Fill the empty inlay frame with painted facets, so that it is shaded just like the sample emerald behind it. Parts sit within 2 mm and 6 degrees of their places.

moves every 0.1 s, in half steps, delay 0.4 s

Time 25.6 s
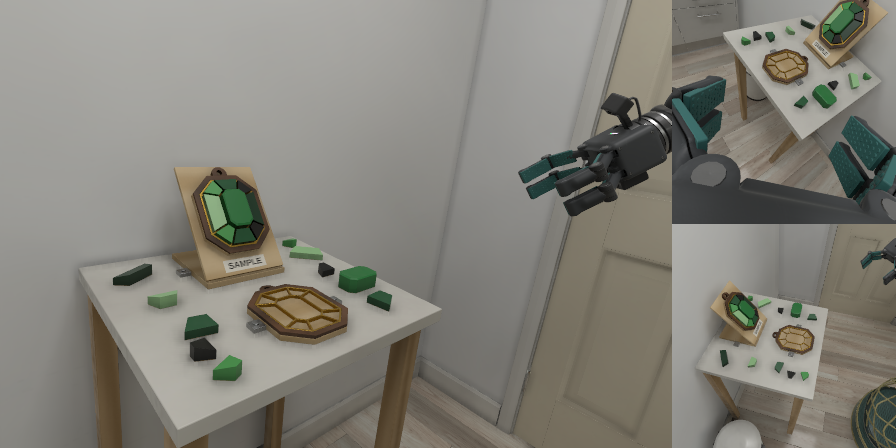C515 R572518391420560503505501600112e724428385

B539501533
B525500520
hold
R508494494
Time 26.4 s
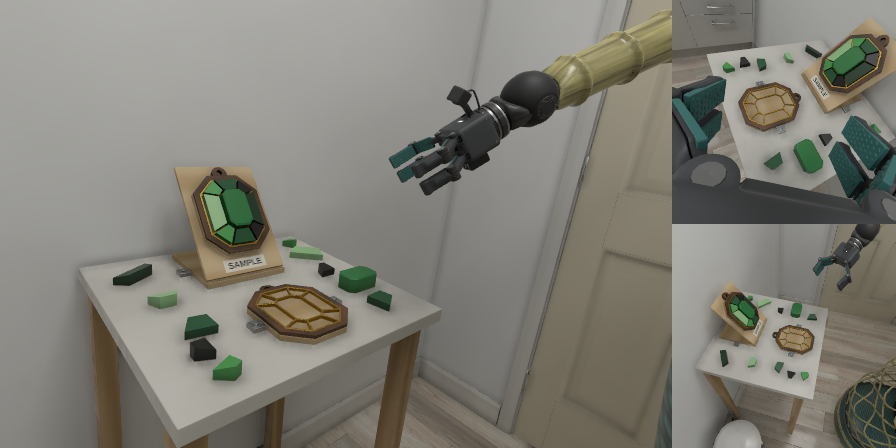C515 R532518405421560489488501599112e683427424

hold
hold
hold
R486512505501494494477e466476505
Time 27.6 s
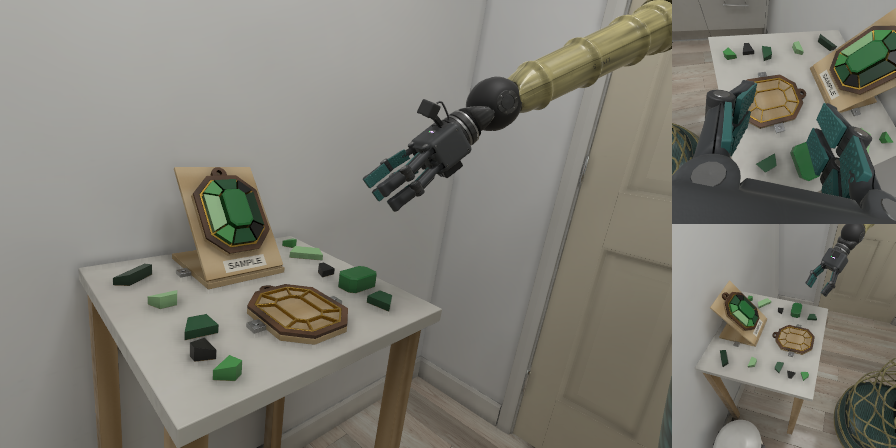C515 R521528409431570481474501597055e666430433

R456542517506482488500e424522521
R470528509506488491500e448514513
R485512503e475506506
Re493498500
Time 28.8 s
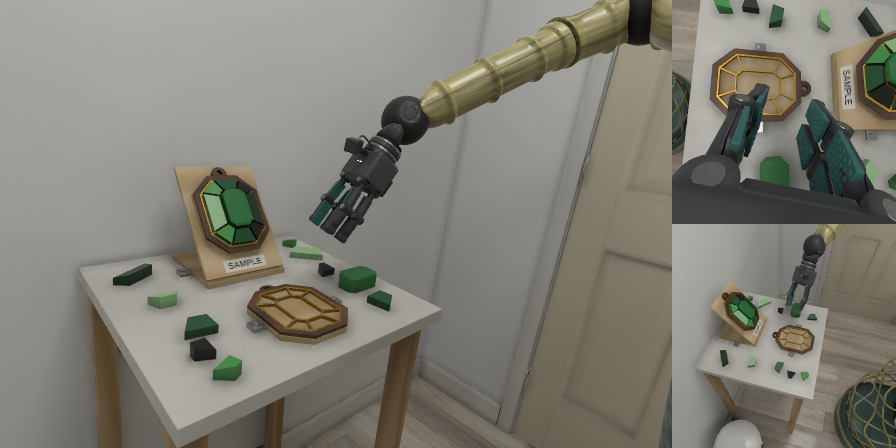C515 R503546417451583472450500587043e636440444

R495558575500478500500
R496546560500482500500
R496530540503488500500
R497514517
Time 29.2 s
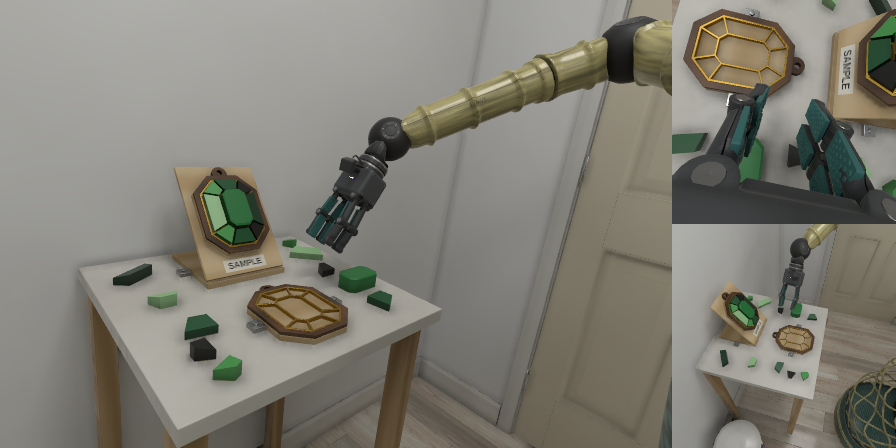C515 R502558433457583464437500577043e635458449

hold
R499500498500500500500
hold
R500500500
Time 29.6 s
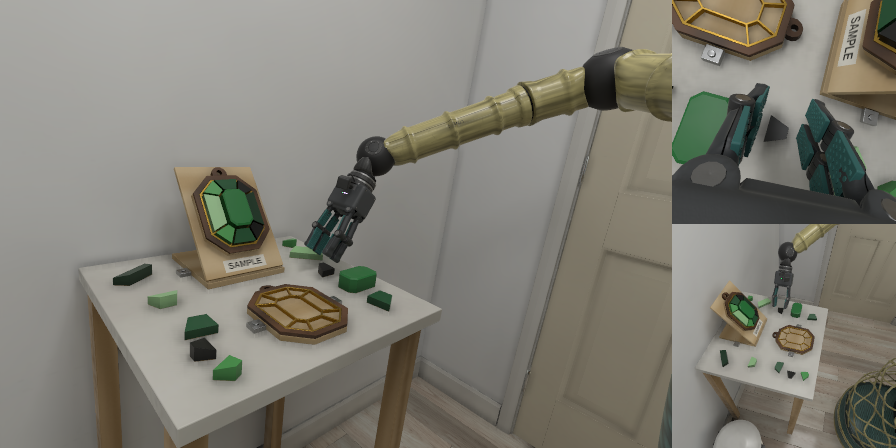C515 R501565442460583460430500571043e632467451

R500502500e499490498
R502512499500502500500e494494499
R502522499502504499500e496504501
R503526500
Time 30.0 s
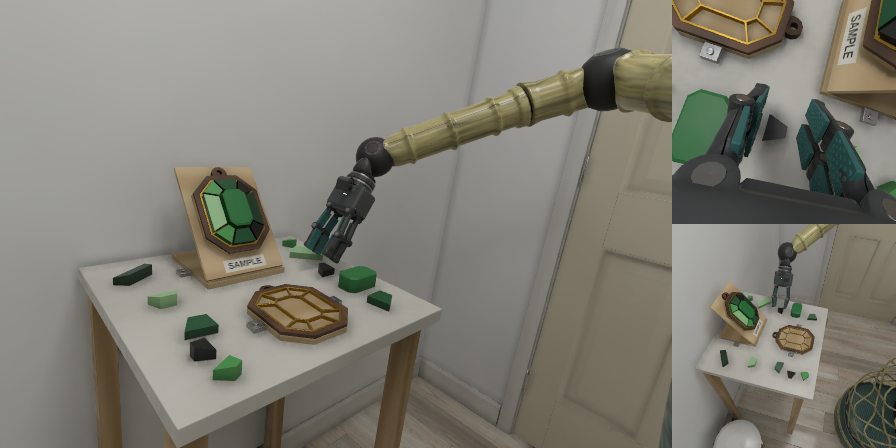C515 R501565442460583460429500571043e632467451

R501520502
R500514500
R499506498
R499502498
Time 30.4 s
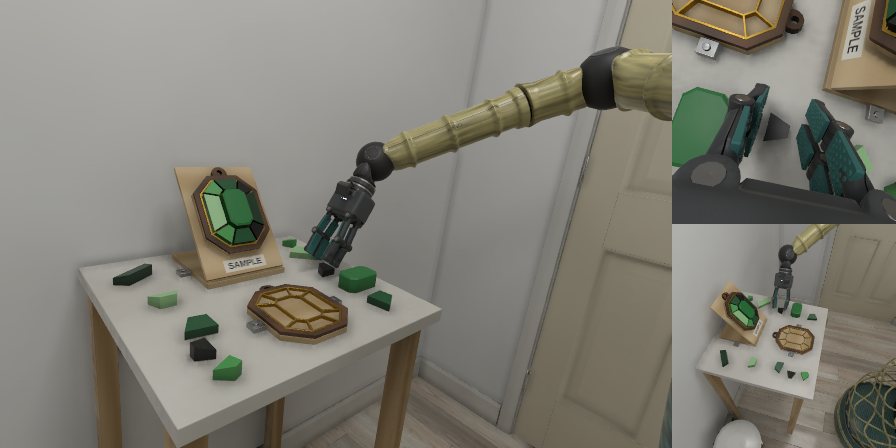C515 R502569442460583461431500572043e631467451

R499500498500500500460
R502500499500500500460
R502498499500500500460
hold
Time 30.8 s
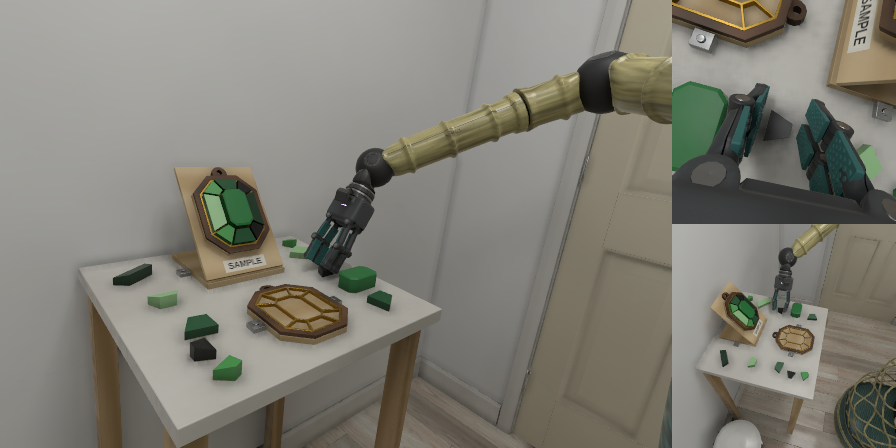C515 R501571442460583461431500572043e631468452

R499500498
hold
hold
hold
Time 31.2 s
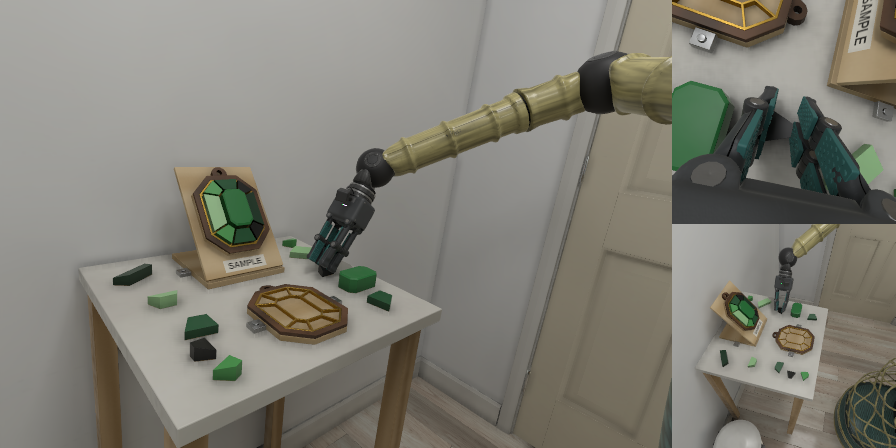C515 R502571442460583461431500572025e631468452

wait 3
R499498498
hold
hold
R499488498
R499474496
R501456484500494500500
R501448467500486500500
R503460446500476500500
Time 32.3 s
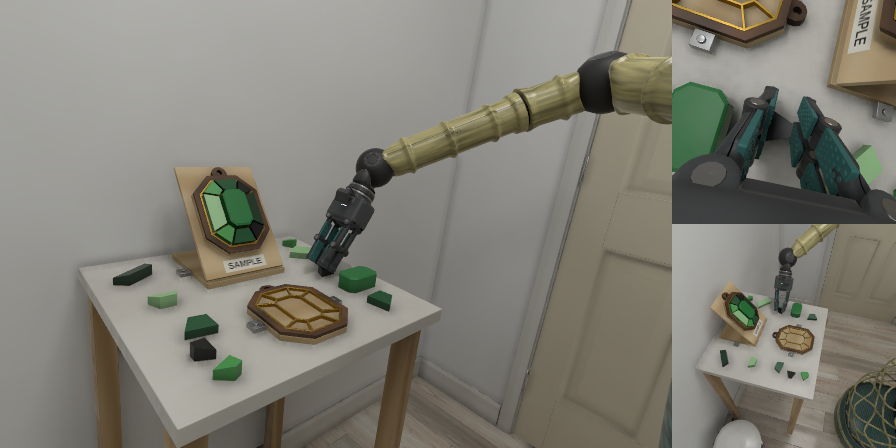C515 R502571442460583461431500572025e631468451

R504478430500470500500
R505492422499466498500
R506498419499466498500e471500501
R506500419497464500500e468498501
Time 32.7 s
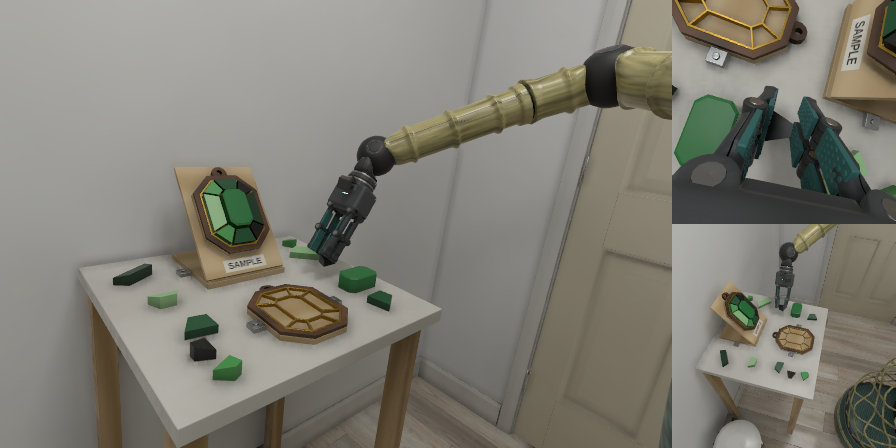C515 R502562437462583459426500567026e632464451

R506500419498464501500
R508502418500464500500
R506506419500466500500
R505514422499466498500
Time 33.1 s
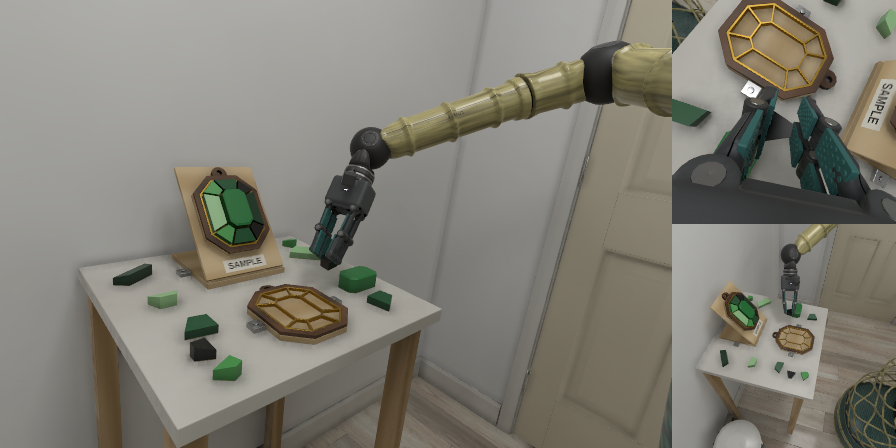C515 R503560421474583451412500547025e627463451

R506518427499468498500
R505518442500474500500
R504514460500482500500
R502510479
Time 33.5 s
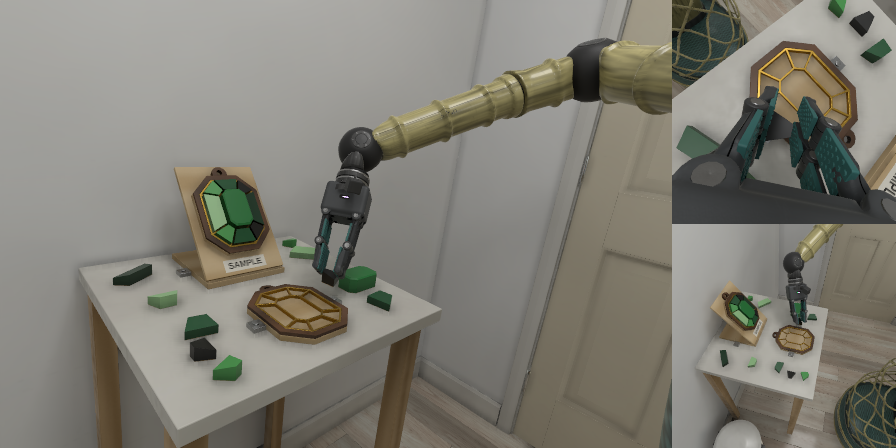C515 R505561403488583446402500522025e619464451

R501504492
hold
hold
R500506500
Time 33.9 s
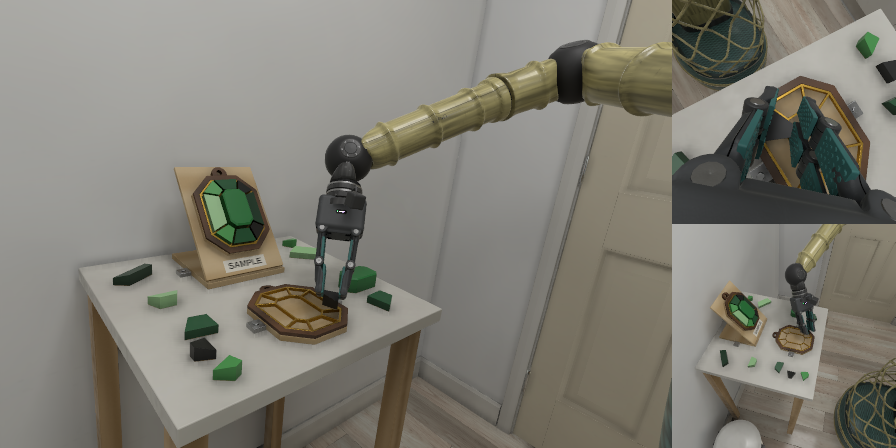C515 R506565392498583444400500505025e613466451

R501514502500498500500
R501516502
R500512500
R499508498
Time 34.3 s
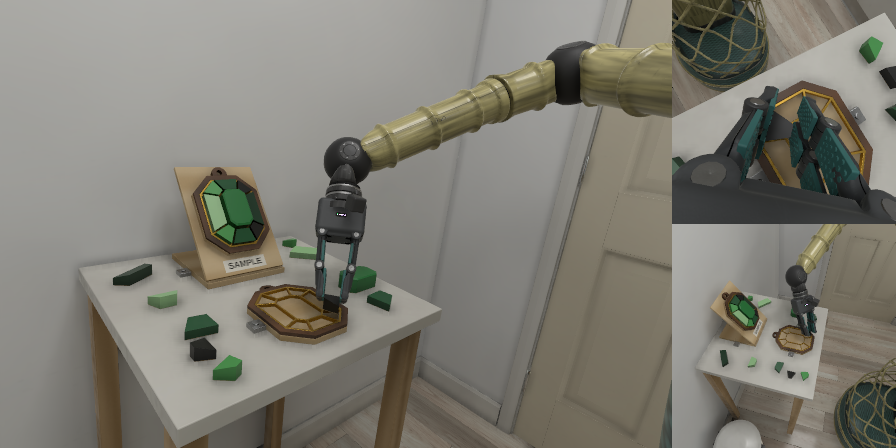C515 R506565392498583444400500505025e613466451

R499508498
hold
R500502500
hold
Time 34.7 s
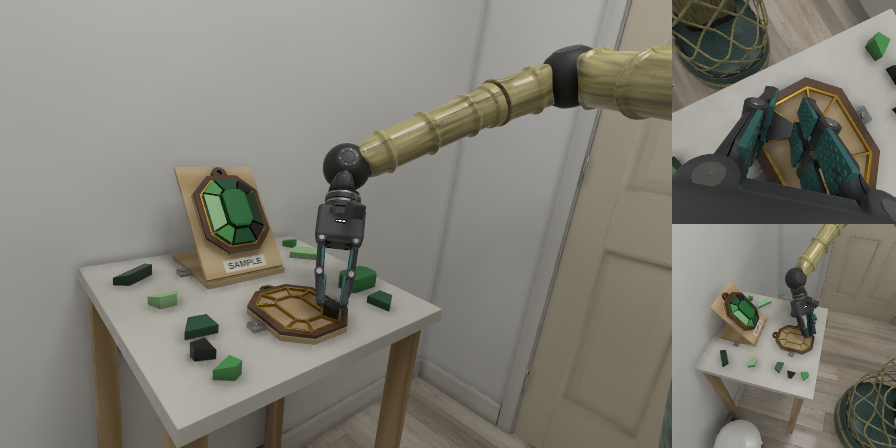C515 R506568392498583444400500504025e612468451

hold
R500502500500500500510
hold
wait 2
R499490498
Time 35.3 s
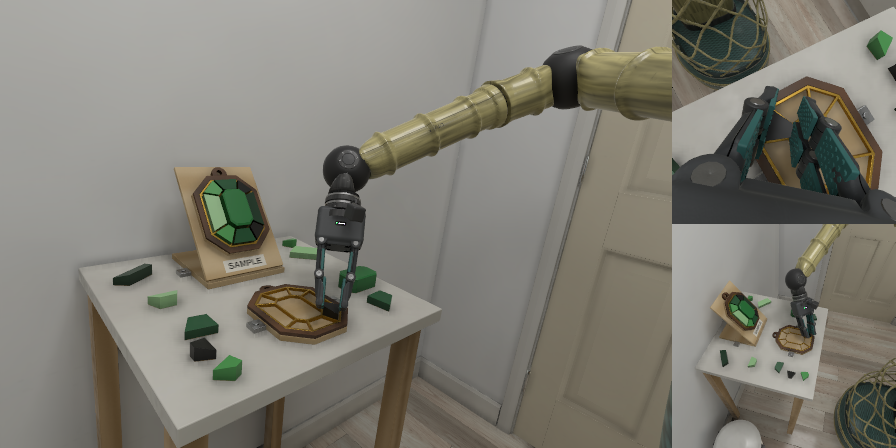C515 R506569392498583444400500504025e612468451

R499474498
R500464510500502500508
R501464529500506500500
R501474553498510501500e530490501
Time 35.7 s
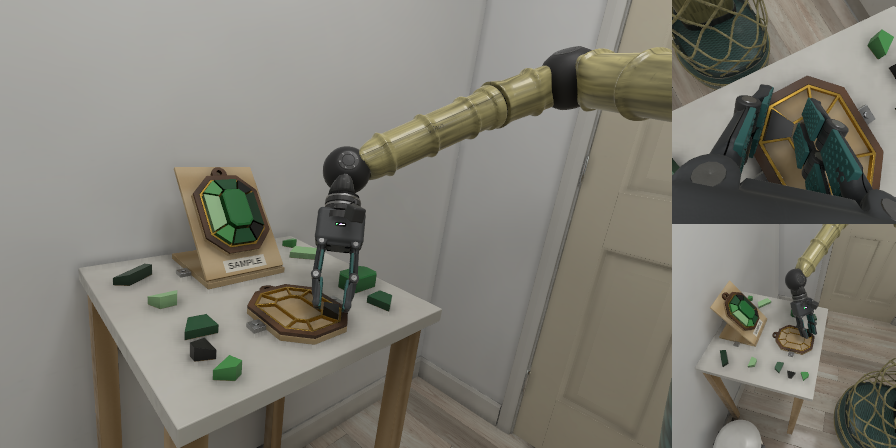C515 R507569392498583444400500504035e612468451

R501490576497514500500
R499498592497518500500
R497500598497520500500
R494500598500520500500
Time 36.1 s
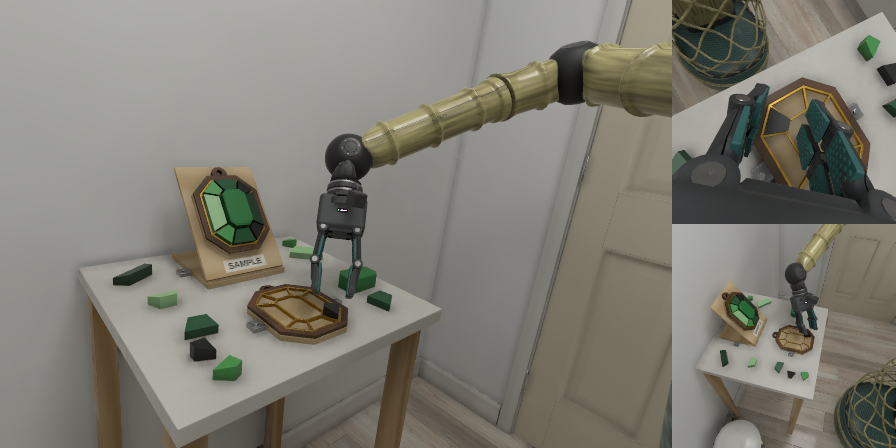C515 R507562396496583444400500507043e617465451

R490500599500520500500
R484500598498520501500
R479500597498520501500
R474500598500520500500
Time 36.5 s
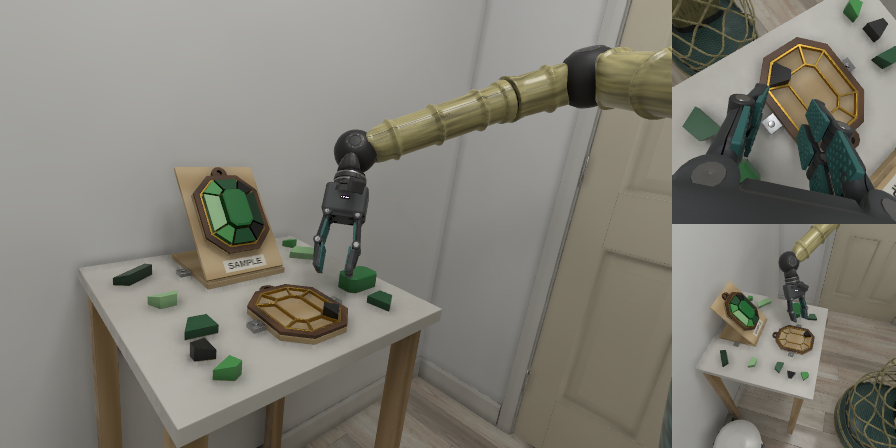C515 R506561416489581443402500520043e624468452

R471500597500520500500e478508501
R465500592500520503500e473506500
R459500591501520502500e466514500
R455502592500520500500e457518499
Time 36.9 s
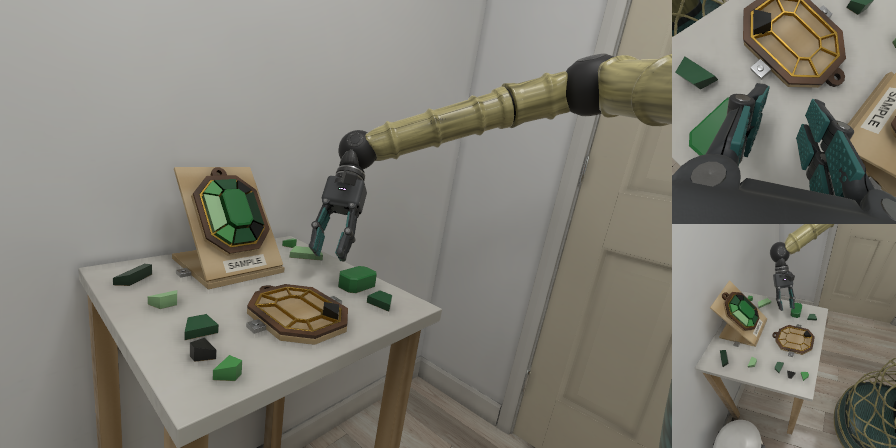C515 R502561438480581444406501535043e624471452

R450504588498520501500
R446506583501520502500
R443510575501520502500
R447510563501518502500e448540496
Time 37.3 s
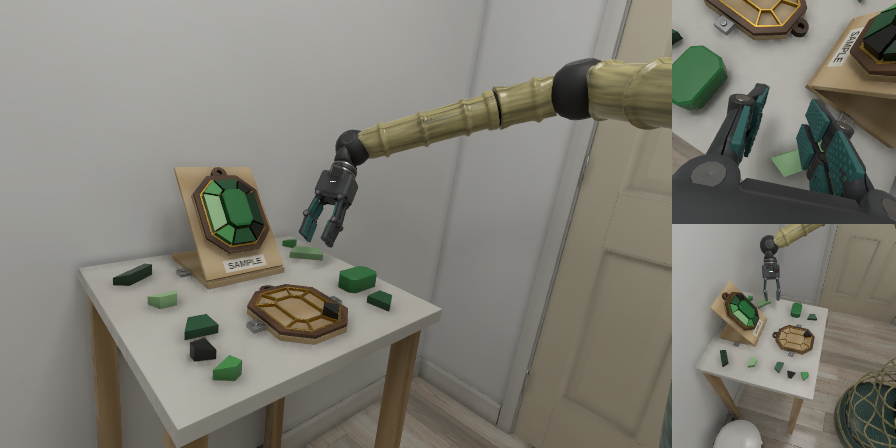C515 R495561459472580447412501548043e616474452

R457512546501514502500e462540495
R474510529501510502500e476528498
Re489510498
hold
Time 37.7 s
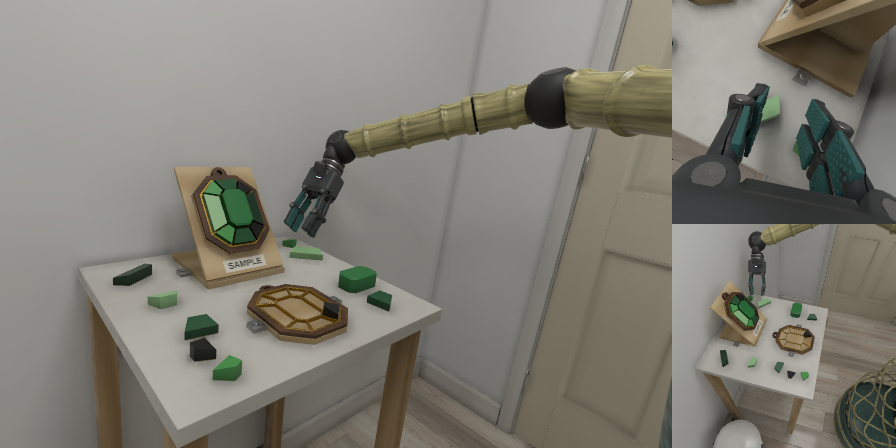C515 R483563477464579451420501560043e604481451

R498498497
hold
hold
R500512500
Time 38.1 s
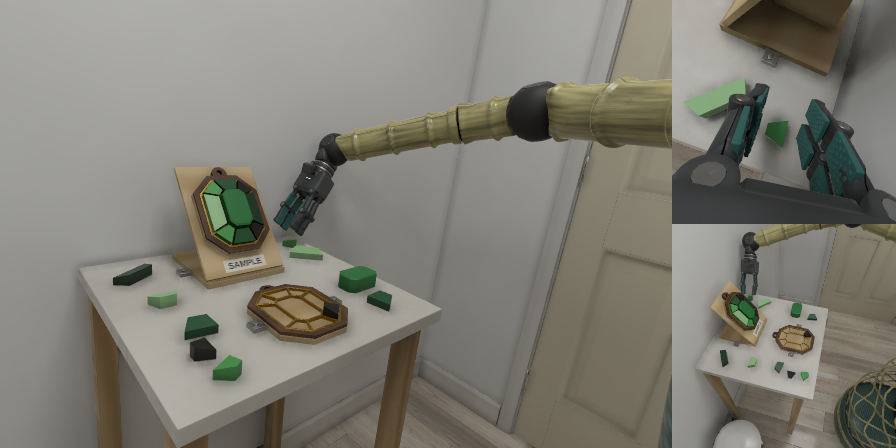C515 R479564482461579452423501564043e601485451

R502526499500498500500
R502530499
R500526500
R499516498
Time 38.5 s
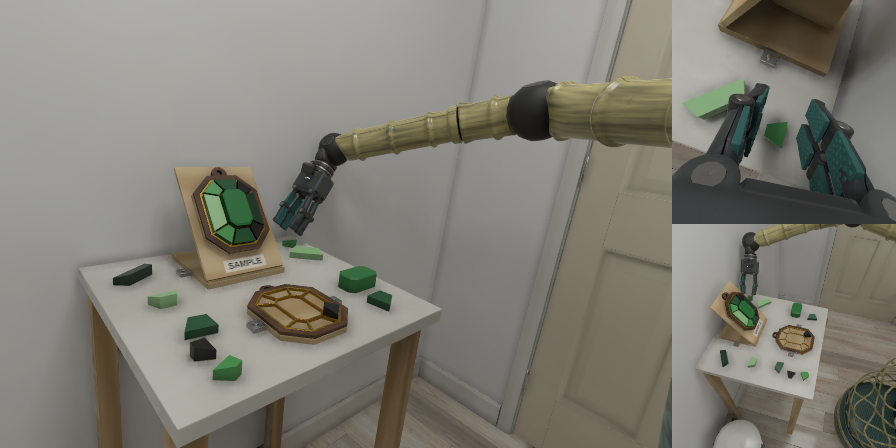C515 R478565482460579453424500564043e600485451

R499508498
R499502498
hold
R500500500500500500460
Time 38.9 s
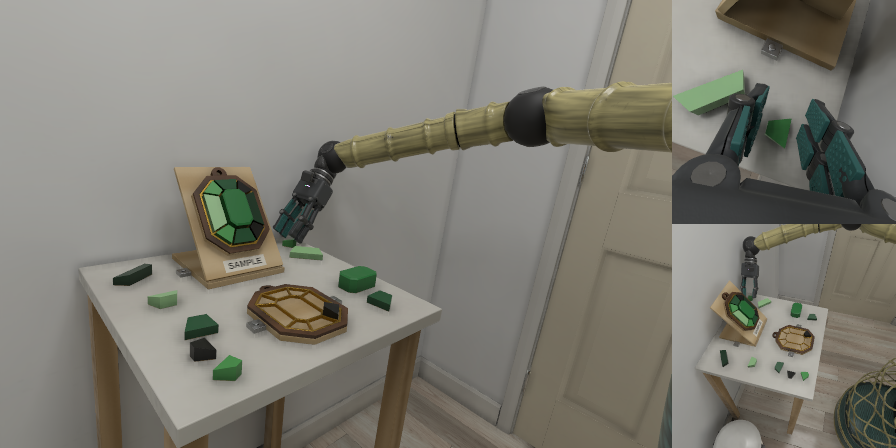C515 R479571482461579452423500564043e599489450

R500500500500500500460
R499500498500500500463
hold
hold
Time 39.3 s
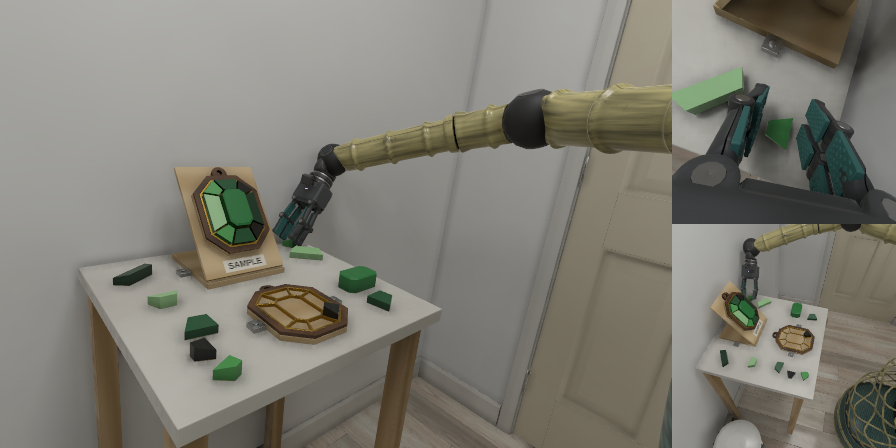C515 R479571482461579452423500564042e599489450

hold
R502486499
R502474496
R513456483500496500500
R527448466500490500500
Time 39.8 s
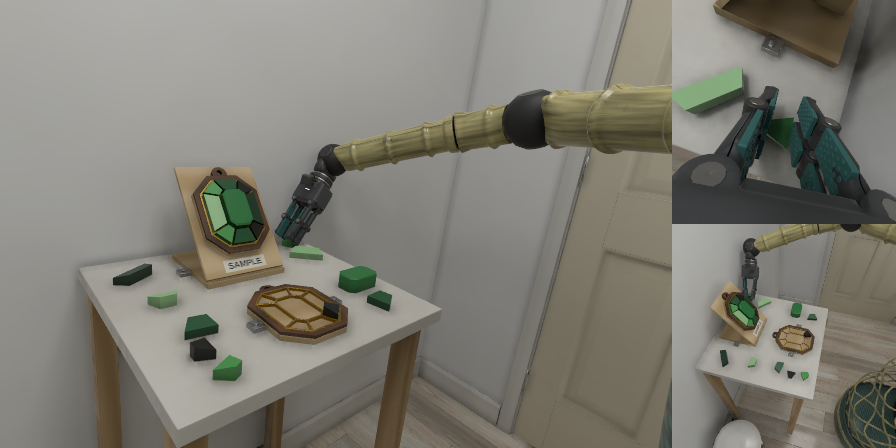C515 R479572482461579452423500564025e599489450

R542456442500486500500
R550472422499482498500
R548488409499478498500e557474503
R540496402499476498500e543476501
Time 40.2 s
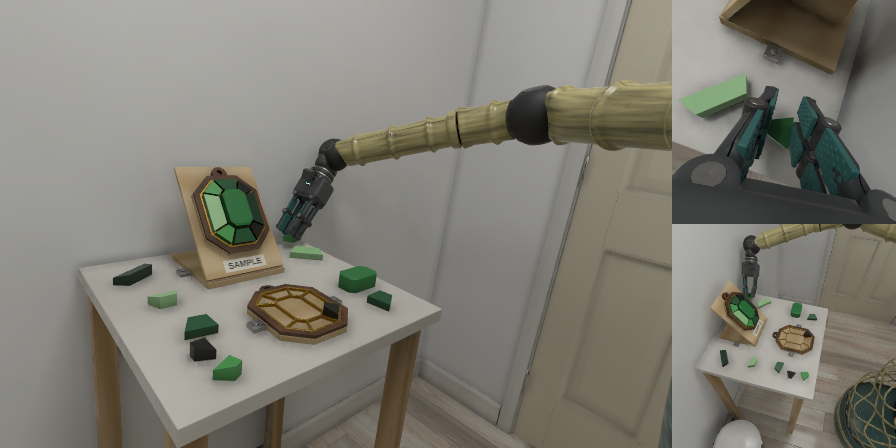C515 R481565480462579452422500562025e605484451

R528500396497476500500
R519500390497476500500
R507500389499476498500
R495500390499476498500
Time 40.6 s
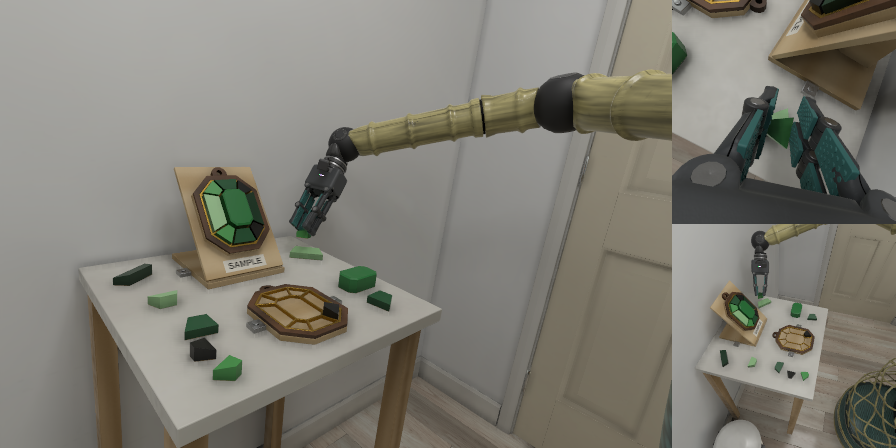C515 R491560463468579448414500551025e617478452

R483500391499476498500
R474500393500476500500
R468504397498478501500e444494494
R464508398497478500500
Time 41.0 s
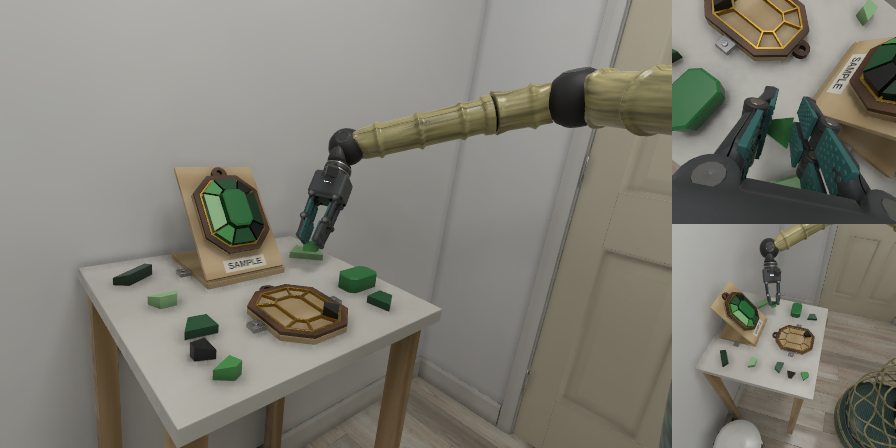C515 R494560440478579443407500536025e618476452

R458514404499480498500
R457518413500480500500
R464518433500484500500
R472516451500488500500
